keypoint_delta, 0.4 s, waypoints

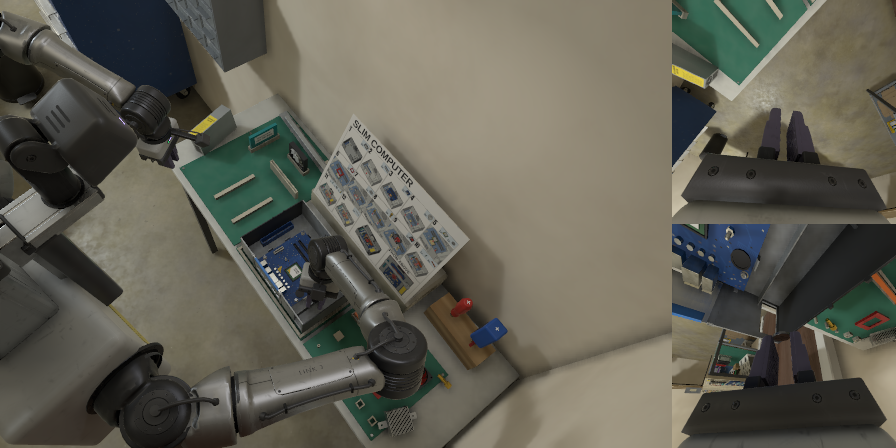R 36 1122 336, -12 92 -37, 98 6 -18, 18. L -323 930 611, 0 100 0, -28 0 -96, 12. Base. Camera 1254, 7 90 44, 100 -8 0

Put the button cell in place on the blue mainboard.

R447571555533493469525488482 L500500500500500500500500500 B500500500
